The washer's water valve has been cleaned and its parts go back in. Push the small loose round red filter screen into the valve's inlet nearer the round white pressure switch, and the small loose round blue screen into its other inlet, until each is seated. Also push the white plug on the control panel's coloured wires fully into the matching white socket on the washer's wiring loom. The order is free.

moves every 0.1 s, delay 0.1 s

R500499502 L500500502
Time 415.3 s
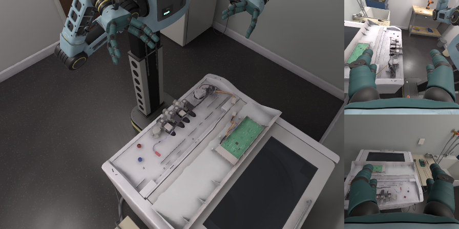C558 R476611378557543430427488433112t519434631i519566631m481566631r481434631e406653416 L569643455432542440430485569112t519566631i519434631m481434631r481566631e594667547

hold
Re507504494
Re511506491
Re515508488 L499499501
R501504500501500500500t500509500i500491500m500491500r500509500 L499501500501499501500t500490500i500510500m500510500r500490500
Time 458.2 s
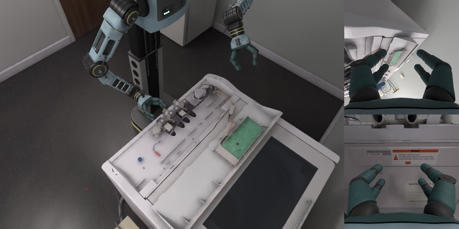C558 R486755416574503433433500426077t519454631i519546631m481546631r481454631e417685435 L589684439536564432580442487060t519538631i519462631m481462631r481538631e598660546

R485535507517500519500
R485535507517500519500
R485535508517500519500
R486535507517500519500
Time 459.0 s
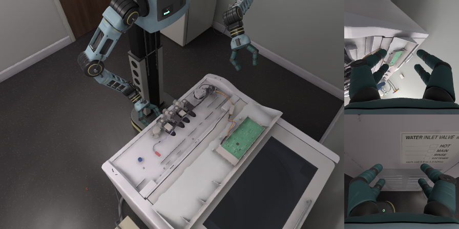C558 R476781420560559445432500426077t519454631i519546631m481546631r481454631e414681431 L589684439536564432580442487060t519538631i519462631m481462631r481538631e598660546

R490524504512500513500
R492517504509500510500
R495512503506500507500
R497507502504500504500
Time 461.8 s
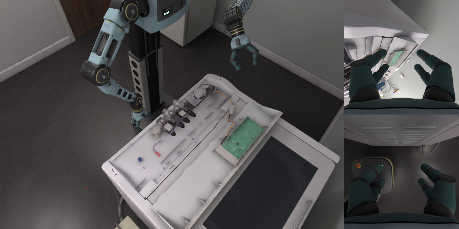C558 R463795420516598486432500426077t519454631i519546631m481546631r481454631e425673411 L589684438536564432580442487060t519538631i519462631m481462631r481538631e598660546

R473490501500495501500e496484492
R456485500500492501500e489475490
R444482501501491501500e482471492
R436479501501490501500
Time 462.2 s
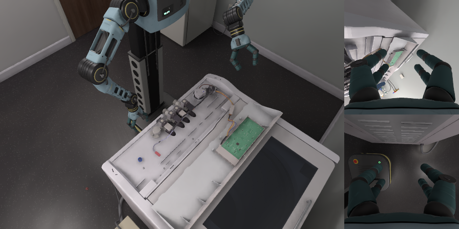C558 R455792420516598487437500423077t519454631i519546631m481546631r481454631e424668409 L589684438536564432580442487060t519538631i519462631m481462631r481538631e598660546

R432477502501489502500
R430477502501488502500
R430477501501488502500
R430477501501488502500
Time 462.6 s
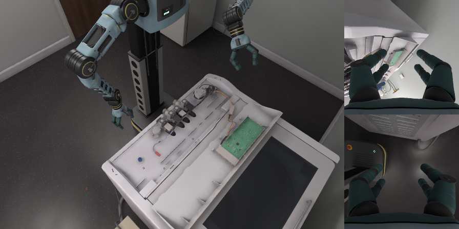C558 R433785420516598490447500415077t519454631i519546631m481546631r481454631e415658409 L589684438536564432580442487060t519538631i519462631m481462631r481538631e598660546

R430476501501488502500
R430476501501487502500
R431476501501487501500
R431477501501488501500
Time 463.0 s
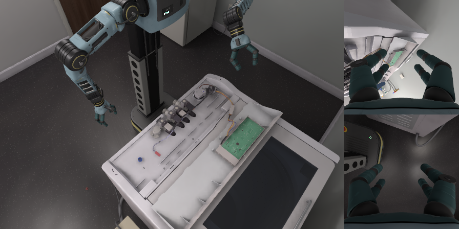C558 R408776421515599493460499408077t519454631i519546631m481546631r481454631e408647411 L589684438536564432580442487060t519538631i519462631m481462631r481538631e598660546

R433477502501488501500
R441480502501490501500
R451483502501491501500
R465488502501494501500
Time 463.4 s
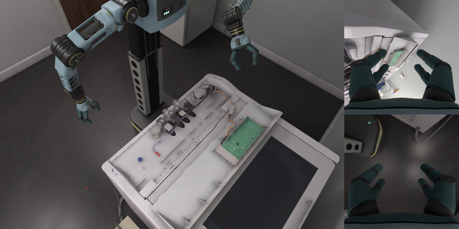C558 R389770421515599495470500405077t519454631i519546631m481546631r481454631e407645412 L589684438536564432580442487060t519538631i519462631m481462631r481538631e598660546

R477491502501496501500
R485494502500497501500
R491496501
R495498501
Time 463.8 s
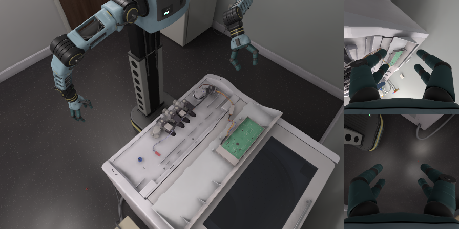C558 R381767421514599497475501403077t519454631i519546631m481546631r481454631e406645412 L589684438536564432580442487060t519538631i519462631m481462631r481538631e598660546

R497499501
R498499501
hold
hold
R497498498499504500500t500503497i500495495m500495495r500505495 L507501513
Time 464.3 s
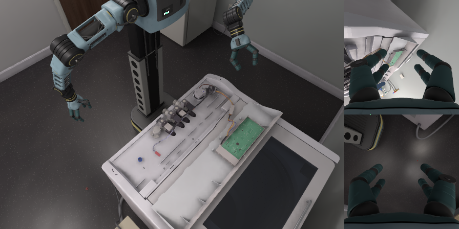C558 R380767421514599497476500403077t519454631i519546631m481546631r481454631e406645412 L589684438536564432580442487060t519538631i519462631m481462631r481538631e598660546

R493496494497508499500t500511488i500485484m500485484r500515484 L515503524500498500500
R489493489494514499500t500516483i500483483m500483483r500517483 L525505539500497500500
R487491486493517498500t500514484i500487485m500487485r500513485 L532506549500496500500
R485490484492520498500t500510489i500491490m500492490r500509490 L536506556500495500500
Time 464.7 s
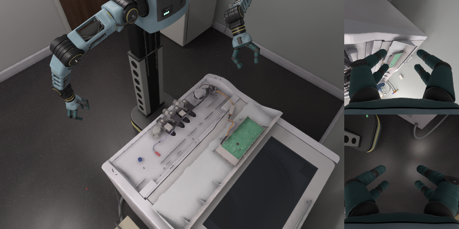C558 R379766419514599493469498405053t519465621i519534620m481534620r481466620e406645413 L593685444537564433581442488060t519538631i519462631m481462631r481538631e598659553

R484490482491521498500t500499500i500499499m500499499r500501499 L538507559500495500500
R483490481491522499500t500503499i500495498m500495498r500505498 L539507560500495500500
R483490481490523498500t500501500i500500499m500499500r500500499 L539508560500495500500
R483490481490523498500t500504497i500497498m500496498r500503498 L537509561500495500500
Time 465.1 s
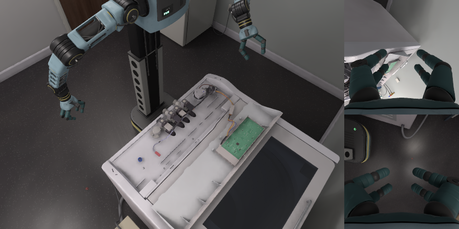C558 R374763413513597481448491415039t519471614i519527612m481527613r481473612e406645413 L605687462540564435581442493060t519538631i519462631m481462631r481538631e595652573

R483490481490522498500t500503498i500497498m500497498r500503498 L534511563500494500500
R483490481491522498500t500501498i500500498m500500498r500500498 L528513565500494500500
R483490481491522499500i500499499m500500499r500501499 L522516567500494500500
R483491481491522499500i500501499m500501499r500499499 L518518567501495500500
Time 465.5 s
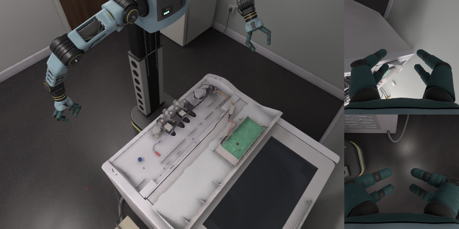C558 R368760407509594468428484432032t519476611i519524610m481523610r481476610e405646413 L617691481544564437581442498060t519538631i519462631m481462631r481538631e587639591

R484491481491522498500 L515519568501495500500e466461528
R484491481491523498500i500501500 L515520568501495500500e466470524
R484490481491523498500 L514520568500494500500e465481522
R484490480491523498500 L514520565500495500500e465491522
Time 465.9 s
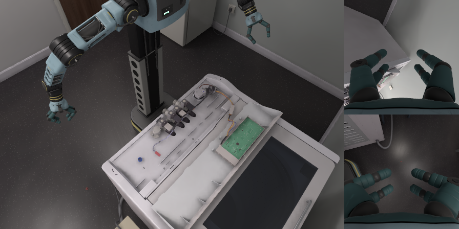C558 R362757400502591458413481454034t519475610i519524609m481524609r481476609e405645414 L623697503548564440581442502060t519538631i519462631m481462631r481538631e577625601

R484490480491522499500 L513518561500495501500e466499520
R484490480491522499500 L511516551500496501500e472503516
R484490480490522499500 L508513540e479504511
R484490480490523498500 L505508525501498500500e488501506
